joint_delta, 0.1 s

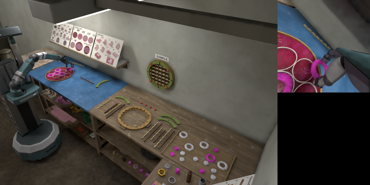R joints -96 51 69 24 0, -36 720 71, 0 -1 -100, -11 99 -1, 66, tips 15 6 124, 24 86 125, 7 87 125. Torso joints 514. Base. Camera 2134 -620 1393, -49 64 -59, 80 60 -1

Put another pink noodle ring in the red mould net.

R490530461505501485t501511500i500493500m500496500
